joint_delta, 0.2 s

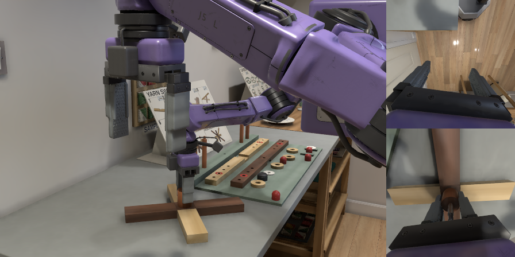R joints 47 9 109 83 -96 -113 57, 445 32 54, 0 0 -100, -71 70 0, 38. L joints 116 120 92 127 25 159 -164, 259 500 354, 0 0 -100, -98 21 0, 94. Torso joints 825. Base. Camera -23 935 490, 43 -87 -24, -90 -44 0

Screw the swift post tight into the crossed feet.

R482495517497481495881490 L501498498498500499501500 B500500500
